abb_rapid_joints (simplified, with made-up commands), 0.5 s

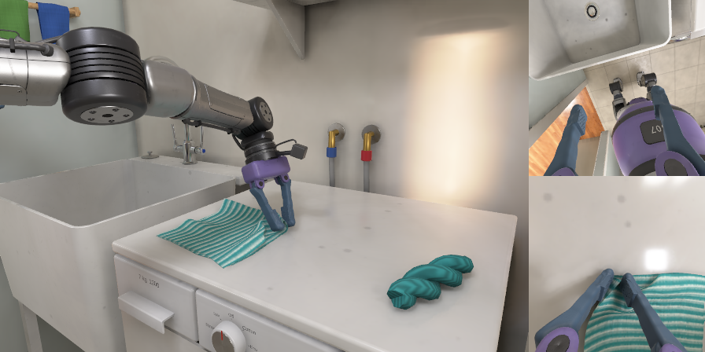R joints 87 24 -111 33 -95 85 114, 649 -440 20, -10 -41 -91, -97 23 0, 12. L joints 116 30 -91 112 -65 93 -97, 375 93 252, 0 0 -100, 0 -100 0, 100. Torso joints 219. Camera 107 -800 273, 78 58 -24, 59 -81 -2
T_ROB_R: MoveAbsJ [87.1,23.9,-111.5,33.2,-95.2,85.5,114.5], v10, fine, tool0;
T_ROB_R: g_MoveTo 12.3;
T_ROB_L: MoveAbsJ [115.9,29.8,-90.5,111.9,-64.6,93.0,-97.3], v10, fine, tool0;
T_ROB_L: g_MoveTo 100.0;
Set_torso [219.4];

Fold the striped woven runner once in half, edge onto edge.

T_ROB_R: MoveAbsJ [86.8,23.0,-111.4,31.2,-95.2,85.3,113.7], v20, fine, tool0;
T_ROB_R: g_MoveTo 0.0;
